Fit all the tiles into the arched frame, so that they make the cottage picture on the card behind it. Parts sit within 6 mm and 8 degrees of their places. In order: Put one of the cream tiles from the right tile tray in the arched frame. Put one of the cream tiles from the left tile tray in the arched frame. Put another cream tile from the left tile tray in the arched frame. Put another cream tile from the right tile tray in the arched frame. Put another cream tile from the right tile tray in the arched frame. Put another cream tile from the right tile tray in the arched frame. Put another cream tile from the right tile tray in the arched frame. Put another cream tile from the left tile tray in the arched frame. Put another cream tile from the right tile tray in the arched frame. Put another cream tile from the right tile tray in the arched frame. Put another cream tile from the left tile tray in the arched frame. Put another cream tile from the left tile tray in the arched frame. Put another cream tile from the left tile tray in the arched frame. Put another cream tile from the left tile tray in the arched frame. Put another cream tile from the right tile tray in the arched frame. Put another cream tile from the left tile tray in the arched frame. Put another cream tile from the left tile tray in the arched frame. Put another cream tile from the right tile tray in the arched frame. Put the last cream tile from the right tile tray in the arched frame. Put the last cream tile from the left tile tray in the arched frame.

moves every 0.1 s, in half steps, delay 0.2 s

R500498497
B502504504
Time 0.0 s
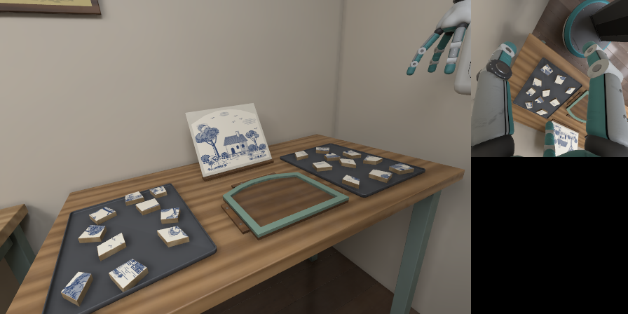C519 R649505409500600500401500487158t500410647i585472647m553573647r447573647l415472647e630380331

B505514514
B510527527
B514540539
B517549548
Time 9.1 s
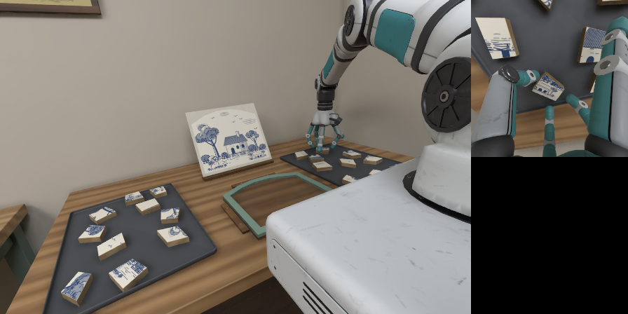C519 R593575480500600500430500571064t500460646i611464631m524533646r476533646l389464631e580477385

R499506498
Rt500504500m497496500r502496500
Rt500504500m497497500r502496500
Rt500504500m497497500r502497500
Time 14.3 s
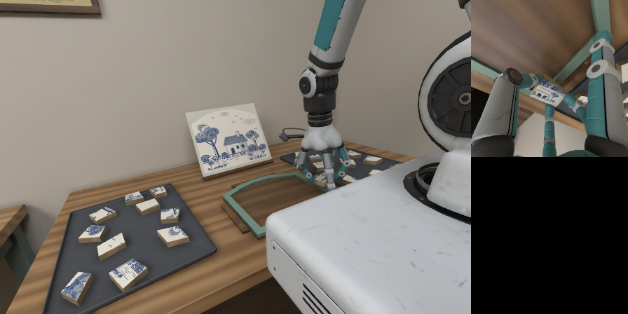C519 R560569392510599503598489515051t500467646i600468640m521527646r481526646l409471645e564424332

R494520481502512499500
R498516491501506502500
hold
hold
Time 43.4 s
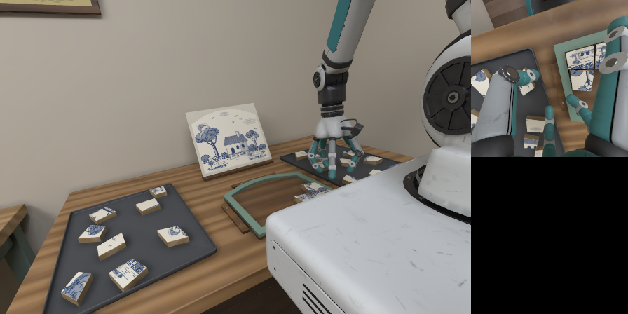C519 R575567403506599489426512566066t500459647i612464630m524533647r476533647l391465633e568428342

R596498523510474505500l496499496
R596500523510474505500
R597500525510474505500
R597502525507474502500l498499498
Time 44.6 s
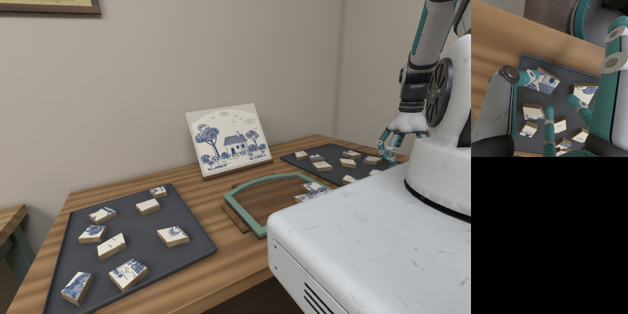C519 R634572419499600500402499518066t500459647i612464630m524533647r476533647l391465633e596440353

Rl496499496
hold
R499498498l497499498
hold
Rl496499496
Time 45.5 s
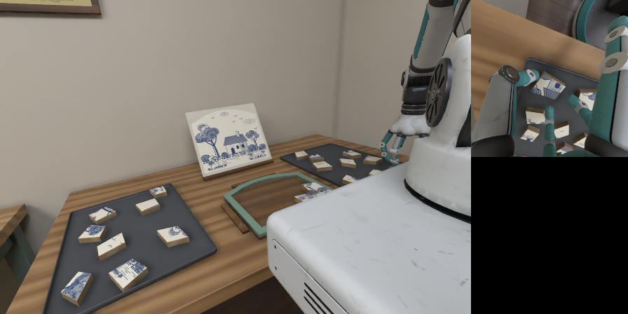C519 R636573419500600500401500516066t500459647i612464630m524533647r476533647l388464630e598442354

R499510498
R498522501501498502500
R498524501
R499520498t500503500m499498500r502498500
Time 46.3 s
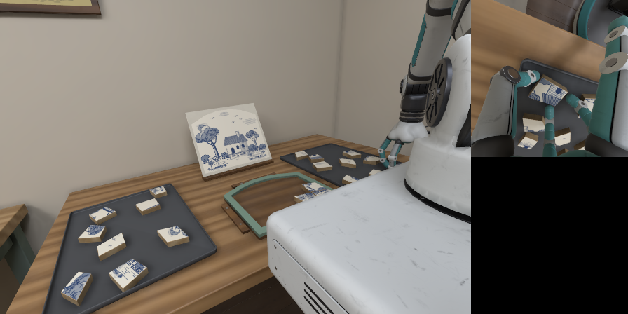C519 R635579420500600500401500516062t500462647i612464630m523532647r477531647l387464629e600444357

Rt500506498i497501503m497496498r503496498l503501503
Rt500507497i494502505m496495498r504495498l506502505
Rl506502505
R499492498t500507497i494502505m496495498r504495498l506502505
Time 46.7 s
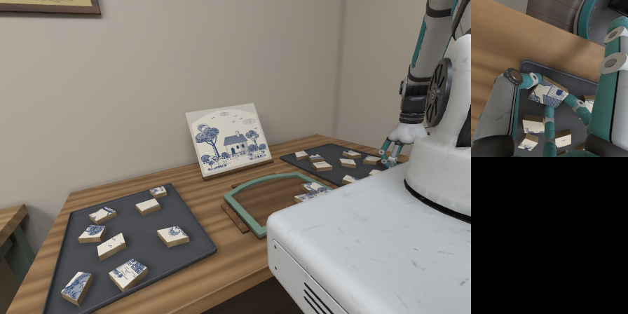C519 R635580420500600500401500516053t500466647i611464631m521528646r480528647l389464630e600445357

R499484498t500507498i494502505l506502505
R495470497i494502504l506502504
R488458495i494502504m496494498l506502504
R470452489500498500500i493502504l507502504
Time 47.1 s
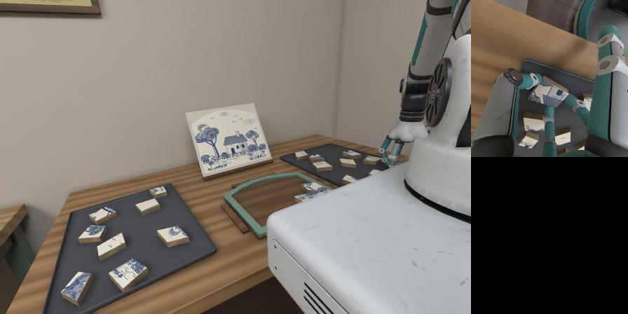C519 R635578420500600500401500516053t500466646i603467637m521528647r480528647l396466637e599444356

R448454482i493502504l507502504
R424464476500498500500i493502504l507502504
R406478473i494502503l506502503
R399490471498498501500i495502503l506502503
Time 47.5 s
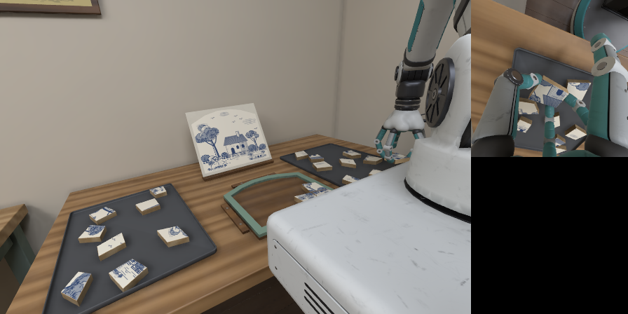C519 R627568417500600501401500515053t500466647i595469642m521528647r480527647l404469642e594437351

R400496470498496501500
R400498470499496498500
R399498468500498497500
R397498469500498494500
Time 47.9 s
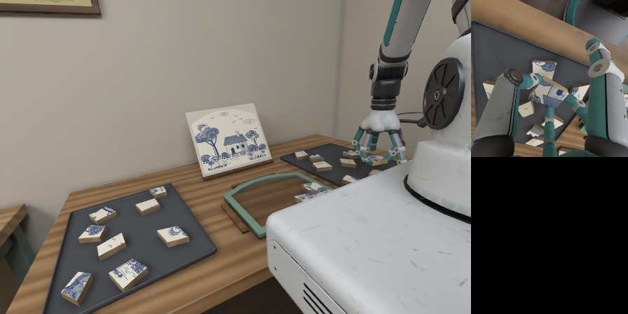C519 R605566411501600500401501513053t500466647i590471645m521528647r480527647l411471645e583431345

R399498471499496493500
R400498470499496493500
R400500470499498493500
R400500470499498493500
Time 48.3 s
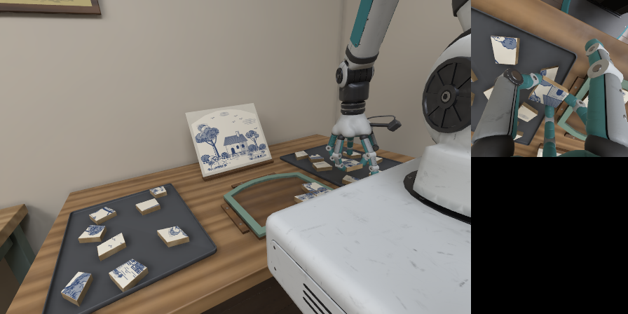C519 R582566404506600500401506511053t500466647i589471645m521528647r480527647l411471645e573427339

R399500471499498493500
R400506470499496493500
R404510471499496493500
R418514475498498494500
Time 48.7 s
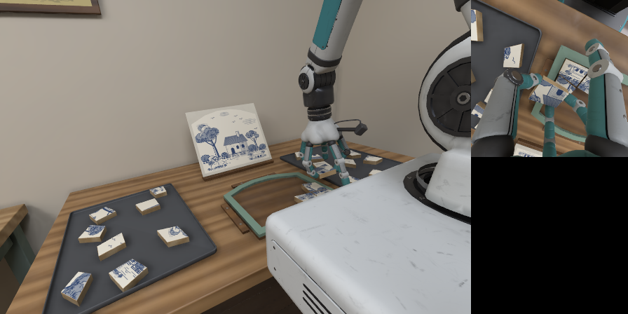C519 R560566398513599500401513509053t500466647i589471646m521528647r480527647l411471645e564425335

R436518481499500496500
R461520488
R481518493
R495510497
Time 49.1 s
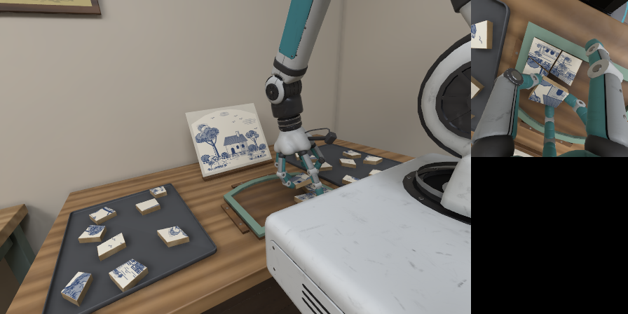C519 R543570393518598500402518508053t500466647i589471646m521528647r480527647l411471645e556426336

hold
hold
hold
R502498499500498500500
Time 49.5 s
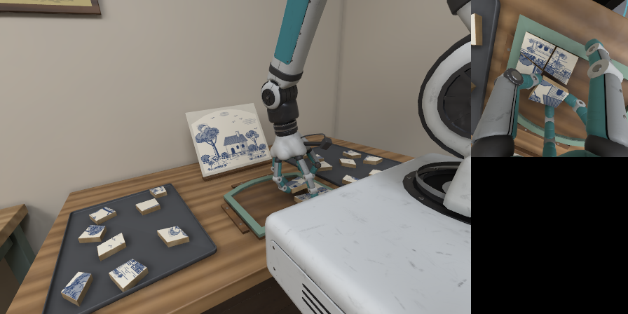C519 R542572392518598500402518508053t500466647i589471646m521528647r480527647l411471645e554428338

hold
R503504500
R504510502497502500500
R504514502
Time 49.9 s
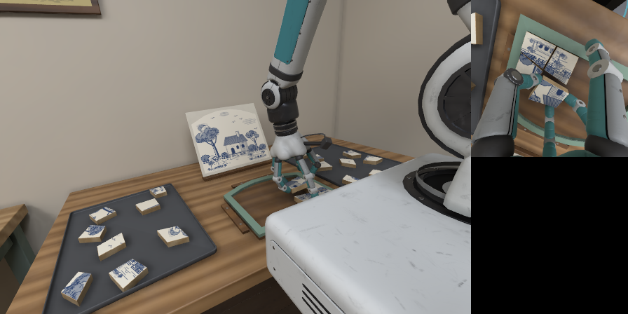C519 R542572392518598500402518507053t500466647i589471646m521528647r480527647l411471645e554428338

R503516500
R503514497
R503508497m495495498r505496498
R509504495
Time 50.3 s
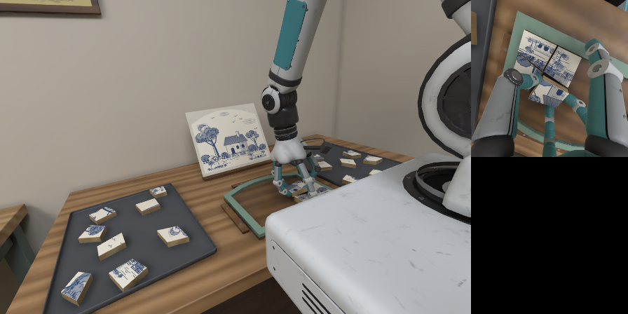C519 R542576393518598498402518508053t500466647i589471646m521528647r480527647l411471645e552429341

R515502495
R512500495
hold
hold
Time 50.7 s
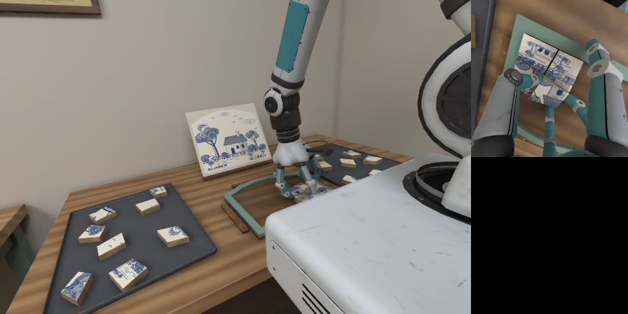C519 R544577392518598498402518508053t500467647i589471646m521529647r481528647l411471645e553430342

Rt500504498m496495498r503496498
Rt500501500m499498500r501499500
Rt500499500m500501500r500501500
hold
Rt500499500m501501500r500501500
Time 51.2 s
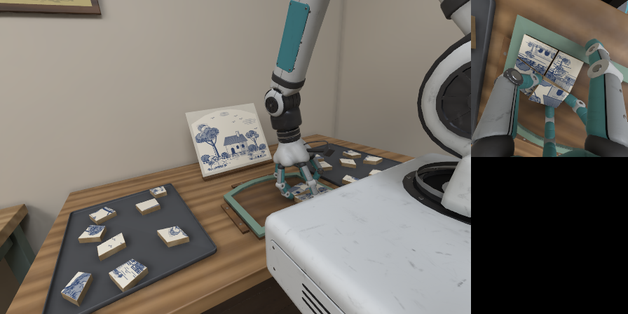C519 R544577392518598498402518508054t500466647i589471646m521529647r480528647l411471645e553430342

Rt500499500r500501500
R503498500t500497500m502502500r499502500
R503496500t500497500r498503500
R502492499t500497500i504499498l496499498
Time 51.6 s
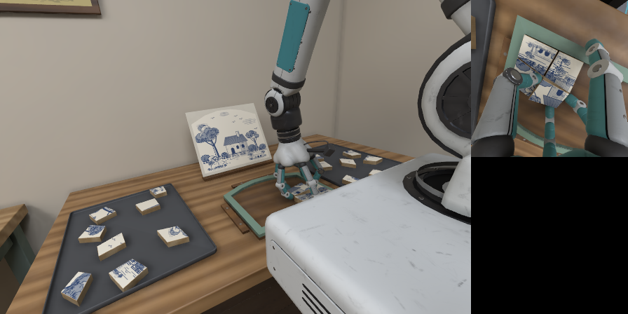C519 R544577392518598498402518508057t500465647i589471646m522531647r479530647l411471645e553430342

R502488499i513496492m500500499r499501500l486496492
R507476502501498502500i513495492m500499500l484495491
R517466504500498503500t500503500i519493486m499498500r501497500l481494486
R533464508500496506500t500506500m497496500r503495500
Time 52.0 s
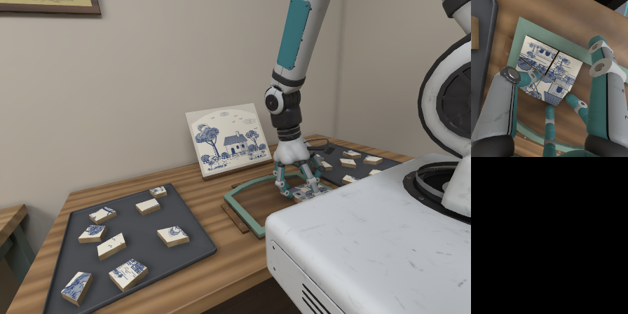C519 R544575392518598498402518507062t500461647i597469641m523532647r477532647l403469641e553429341

R553468515501492510500m497496500r503495500
R572476520499488514500t500501500m499498500r501498500
R585484525500486516500t500504499i500501500m498497499r502496499l500500501
R590492528500484516500t500501500i501500499m499499500r501498500l499499500
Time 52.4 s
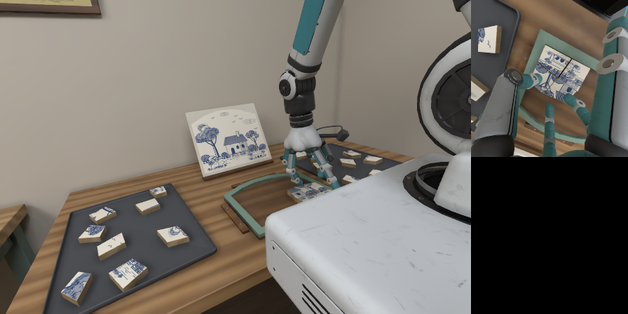C519 R552568395512599499401512503053t500467647i612463630m521528647r480528647l388464629e559426335

R590500528502484514500t500502499m499499499r501498499
R589508527502484509500t500499500m499499500r501500500
R583514526500484503500r500501500
R571518521500488500500r500501500
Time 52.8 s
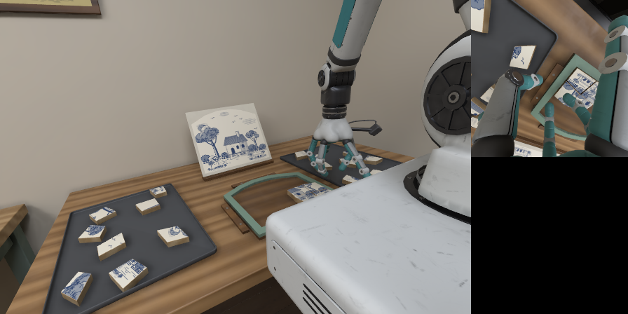C519 R571567401500600500400500491048t500468646i613464629m519527646r481526646l387463629e568425336

R554520517502490499500l499500499
R535518510
R520516504500496497500
R508508501
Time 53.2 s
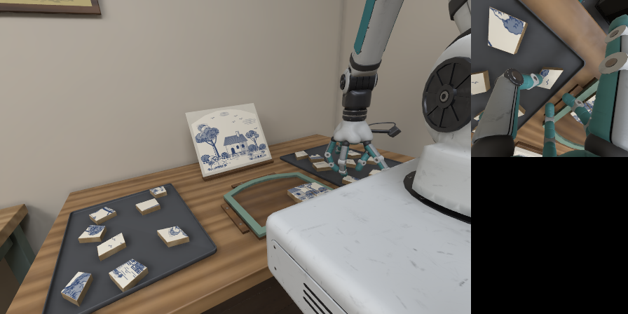C519 R585572406499600500402499482049t500468646i613463629m519526646r481526646l388464630e575429343

hold
hold
R499510498
R500520500t500501500m500499500r500499500
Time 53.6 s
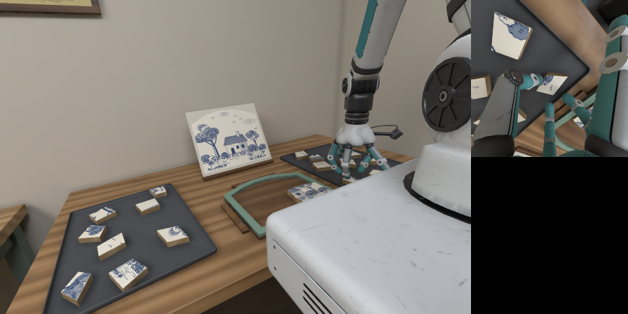C519 R587573406500600500402500481049t500468646i613463629m519526646r481526646l389464631e576430345

R500520500t500500501m501500500r499500500
R500516500t500503499i498501502m498498499r502497499l500500499
R499514498t500501500i500499500m499500500r500499500l498499498
R499510498t500504500i500500499m498497501r502497501l498499498
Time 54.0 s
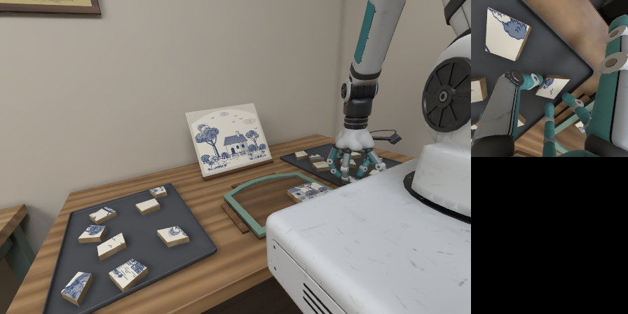C519 R587577407500600500402500481048t500468647i613463629m519526646r481526646l389464631e576431348

R502506499t500504501m498497501r502497501l497499497
Rt500505500m498496500r503497500
Rt500505500m497495500r504495500
Rt500503499i503499497m498498499r502498499
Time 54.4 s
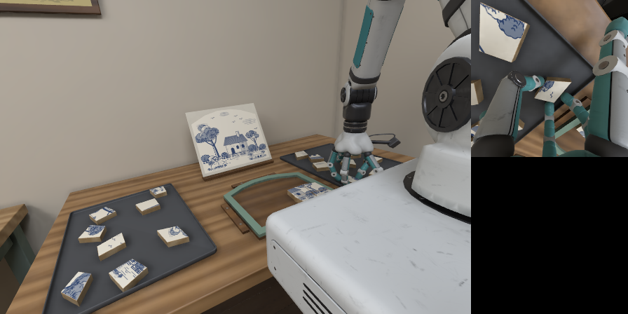C519 R587580407500600500402500481041t500472647i610464632m517523647r483523647l389464631e577433350

Rt500505498i501500499m497496498r503496498l500501500
Rt500506497i497501502m496495497r503496497l504501503
Rt500507497i495502504r504495498l506502505
Ri495501504m496495498r503496498l505501504
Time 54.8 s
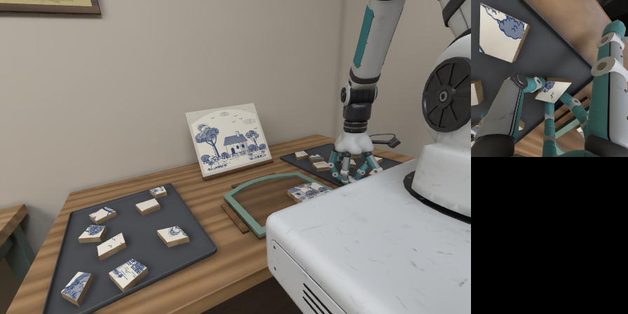C519 R587580407500600500402500481035t500475647i608465634m516521647r485521646l391465633e577433350

Ri498501502l503501502
R500500497i499500501l502501501
hold
Rl504501502
R502498499l506502503
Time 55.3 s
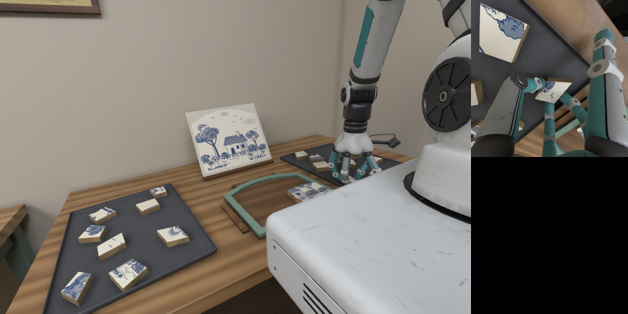C519 R587580407500600500402500481035t500475646i601467639m515521647r485520646l400467639e577433350

Rm497494497l506502504
R502494499l506502503
R500488497
R500478497
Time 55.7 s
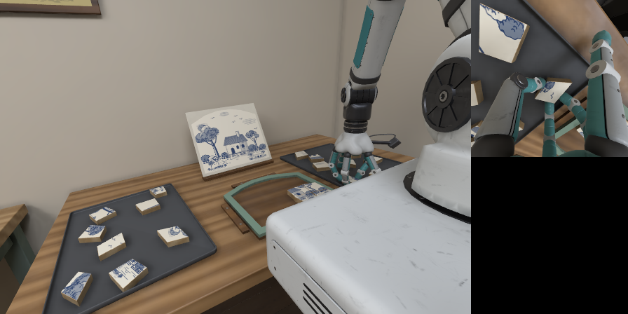C519 R587580407500600500402500481035t500475646i599468641m515521646r485520646l405469643e577433350

R499462498501502502500l503501501
R494452500501510502500
R489450499500518500500
R483458499498526501500
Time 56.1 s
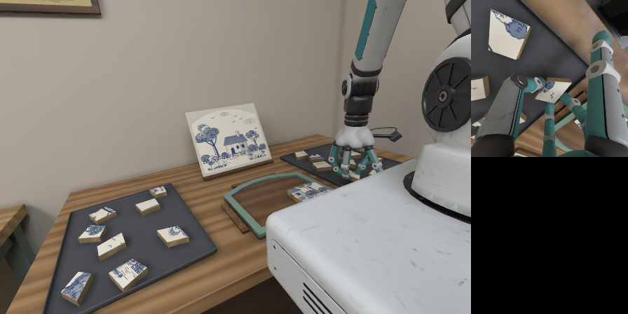C519 R587573407500600501401500483035t500475646i599468641m516521646r485520646l410471645e576431346

R479474500498534501500
R477488501500536500500
R476496500500536500500
R476498500500538500500
